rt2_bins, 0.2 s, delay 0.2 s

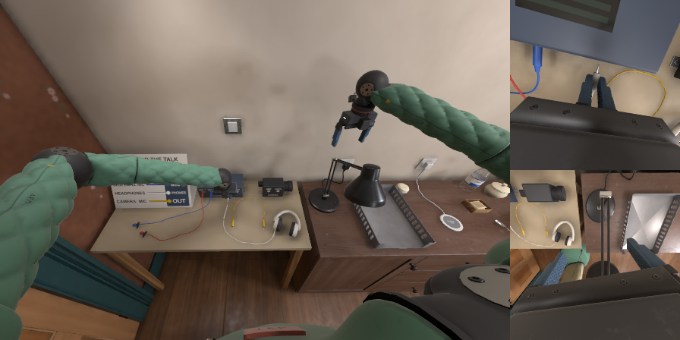R 641 -520 448, 0 0 -100, 0 -100 0, 110. L 787 -27 63, 24 -5 -97, -22 -98 0, 11. Base. Camera 145 -25 875, 69 -17 -70, -24 -97 0

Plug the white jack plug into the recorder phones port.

0 128 128 128 128 128 128 0 131 127 128 128 128 128 255 128 128 128
